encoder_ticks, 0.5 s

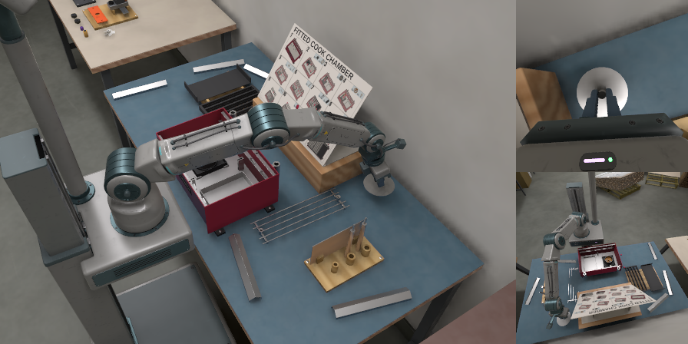R joints 19 67 17 56 -21 41 9, 796 -152 88, 31 -6 -95, -17 -99 0, 14. Torso joints 541. Base. Camera -10 -899 1252, 30 61 -74, 89 -45 0
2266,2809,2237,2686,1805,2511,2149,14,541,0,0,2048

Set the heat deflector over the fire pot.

2360,2585,2292,2982,1798,2458,2124,0,542,0,0,2048
